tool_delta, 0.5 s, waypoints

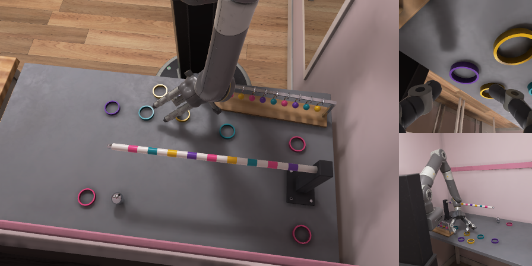R -44 920 541, -31 84 44, -75 7 -66, 66, tips 0 -46 176, 30 123 158, 0 44 178, -30 123 158. Base. Camera 1784, 0 92 38, 100 0 0

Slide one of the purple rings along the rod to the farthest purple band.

R497500550496494512501t500500500i500502498m500501500r500502498 B500500500
